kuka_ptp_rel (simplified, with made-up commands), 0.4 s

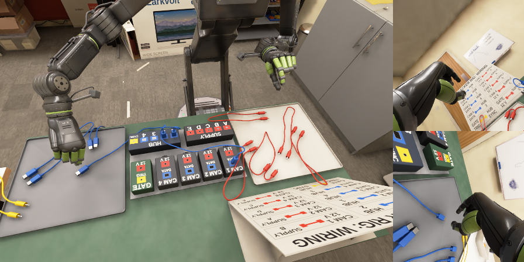R joints 26 59 -12 58 76 -49 -65, 524 -623 88, 20 -37 -91, 88 47 1, 12, tips 15 27 124, 15 66 125, 7 43 74, -10 41 66, -22 39 59. L joints 3 22 -46 126 -68 -43 60, 452 48 233, 92 -4 -40, -38 24 -89, 14, tips 15 -27 125, 15 -68 126, 6 -44 74, -10 -40 66, -22 -39 59. Torso joints 433. Base. Camera 845 -330 625, -54 16 -82, 20 98 5

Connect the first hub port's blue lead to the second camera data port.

R: PTP_REL {A1 -3.40, A2 -0.27, A3 0.75, A4 2.03, A5 -0.49, A6 4.22, A7 -2.50}
R: GRIP(12.1)
L: GRIP(14.3)
